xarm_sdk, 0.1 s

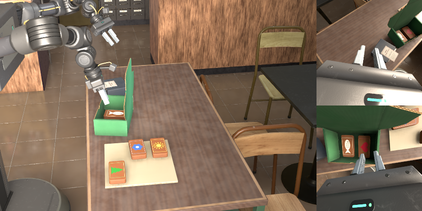R 554 -172 1021, 31 3 -95, 17 -98 3, 26. L 560 257 1111, 61 -43 -67, -68 -72 -15, 26. Base. Camera 742 -1604 1824, 2 86 -50, 100 -2 0
right.set_servo_cartesian([554.3, -171.7, 1020.7, 178.5, -18.0, 10.4])
right.set_gripper_position(201)
left.set_servo_cartesian([559.8, 257.0, 1111.0, -167.2, -46.7, -52.5])
left.set_gripper_position(197)
base.move(0.0, 0.0, 0.0)

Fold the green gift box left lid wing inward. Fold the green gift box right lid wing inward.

right.set_servo_cartesian([551.2, -193.3, 1037.6, 178.1, -17.0, 20.0])
left.set_servo_cartesian([572.4, 233.9, 1109.4, -167.3, -42.8, -58.4])
base.move(0.1, 0.0, 0.0)
